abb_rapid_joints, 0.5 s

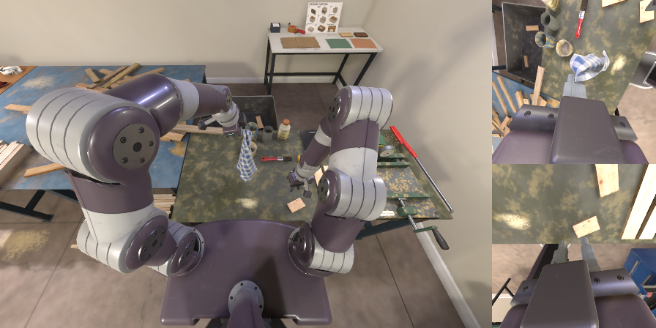R joints 9 29 19 127 3 5 -23, 334 -229 979, 0 1 -100, 19 -98 -1, 28. L joints -21 1 17 105 7 32 -74, 452 26 1229, 37 -21 -90, -93 -5 -37, 2. Torso joints 827. Base. Head 0 57. Camera 12 -1 1689, 54 0 -84, 0 -100 0
T_ROB_R: MoveAbsJ [8.6,28.9,19.0,127.0,3.4,5.2,-23.0], vmax, fine, tool0;
T_ROB_R: g_MoveTo 28.1;
T_ROB_L: MoveAbsJ [-20.5,0.5,17.0,105.4,7.4,32.2,-74.2], vmax, fine, tool0;
T_ROB_L: g_MoveTo 1.8;
Set_torso [827.0];
Set_base [0.0,0.0,0.0];
Set_head [0.0,57.3];

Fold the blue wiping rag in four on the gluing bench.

T_ROB_L: MoveAbsJ [-20.6,0.5,17.1,105.4,7.4,32.1,-74.2], vmax, fine, tool0;
T_ROB_L: g_MoveTo 1.1;
Set_base [0.0,0.1,0.0];
